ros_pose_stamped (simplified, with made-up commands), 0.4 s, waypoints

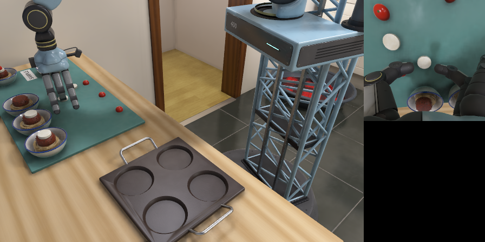R 749 -249 18, -1 1 -100, -8 100 1, 44, tips 0 -35 158, 30 125 157, 0 32 160, -30 125 157. Base. Camera 694 754 552, -31 -75 -59, -92 39 -1
pose: {position: {x: 0.7492, y: -0.2493, z: 0.0178}, orientation: {x: 0.038, y: -0.999, z: -0.004, w: 0.003}}
gripper: {position: 0.0436}
thumb: {thumb_x: 0.0000, thumb_y: -0.0348, thumb_z: 0.1580}
index: {index_x: 0.0303, index_y: 0.1247, index_z: 0.1569}
middle: {middle_x: 0.0000, middle_y: 0.0322, middle_z: 0.1599}
ring: {ring_x: -0.0303, ring_y: 0.1247, ring_z: 0.1569}
base: {forward: 0.0000, left: 0.0000, turn_left: 0.000}

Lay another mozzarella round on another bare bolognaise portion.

pose: {position: {x: 0.7488, y: -0.2492, z: -0.0047}, orientation: {x: 0.037, y: -0.999, z: -0.003, w: 0.001}}
gripper: {position: 0.0438}
thumb: {thumb_x: 0.0000, thumb_y: -0.0351, thumb_z: 0.1574}
index: {index_x: 0.0303, index_y: 0.1246, index_z: 0.1570}
middle: {middle_x: 0.0000, middle_y: 0.0315, middle_z: 0.1597}
ring: {ring_x: -0.0303, ring_y: 0.1246, ring_z: 0.1570}
